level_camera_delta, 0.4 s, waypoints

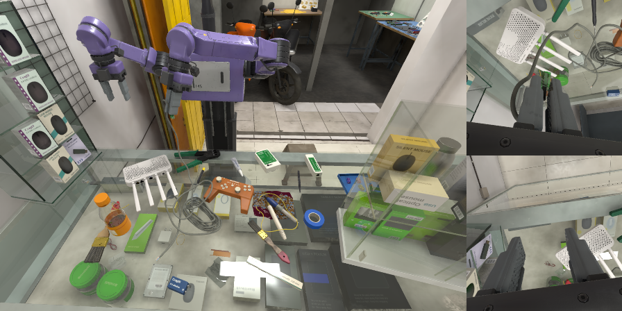R -432 367 741, 0 100 0, 100 0 1, 50. L -205 353 617, -28 91 -32, 77 1 -64, 10. Base. Camera 1608, 0 67 74, 100 1 0

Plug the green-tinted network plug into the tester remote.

R502500500500500500500 L500501501500500500490 B500500620
